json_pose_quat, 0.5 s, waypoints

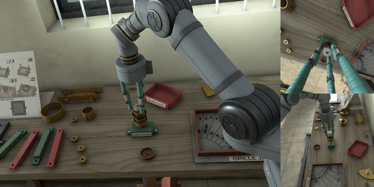R 504 -396 960, 0 0 -100, -44 -90 0, 42. Camera 349 396 1626, 14 -79 -60, -99 -7 -13
{"arm": {"position": [0.504, -0.396, 0.960], "rotation": [0.001, 0.974, -0.228, 0.003], "gripper": 0.042}}

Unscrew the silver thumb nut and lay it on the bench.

{"arm": {"rotation": [0.004, 0.907, -0.421, 0.002]}}
